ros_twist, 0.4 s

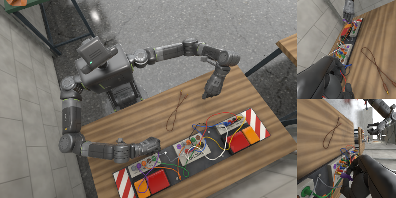R 592 90 999, 59 28 -76, -42 91 0, 1, tips 19 36 105, 19 57 107, 6 45 63, -11 43 55, -22 42 51. L 419 473 1042, 0 0 -100, -70 71 0, 15, tips 17 -25 106, 17 -68 108, 6 -43 75, -10 -40 66, -21 -39 60. Base. Camera 552 89 1781, -30 10 -95, 41 91 -4

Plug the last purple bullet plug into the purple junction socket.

right_twist: {linear: {x: 0.070, y: 0.187, z: -0.041}, angular: {x: 0.31, y: -0.58, z: 0.18}}
right_gripper: {position: 0.000}
right_thumb: {thumb_x: 0.000, thumb_y: 0.000, thumb_z: 0.000}
right_index: {index_x: 0.000, index_y: 0.000, index_z: 0.000}
right_middle: {middle_x: 0.000, middle_y: 0.000, middle_z: 0.000}
right_ring: {ring_x: 0.000, ring_y: 0.000, ring_z: 0.000}
right_little: {little_x: 0.000, little_y: 0.000, little_z: 0.000}
left_twist: {linear: {x: 0.000, y: 0.000, z: 0.000}, angular: {x: 0.00, y: 0.00, z: 0.00}}
left_gripper: {position: 0.016}
left_thumb: {thumb_x: 0.000, thumb_y: 0.000, thumb_z: 0.000}
left_index: {index_x: 0.000, index_y: 0.000, index_z: 0.000}
left_middle: {middle_x: 0.000, middle_y: 0.000, middle_z: 0.000}
left_ring: {ring_x: 0.000, ring_y: 0.000, ring_z: 0.000}
left_little: {little_x: 0.000, little_y: 0.000, little_z: 0.000}
cmd_vel: {linear: {x: 0.000, y: 0.000}, angular: {z: 0.000}}
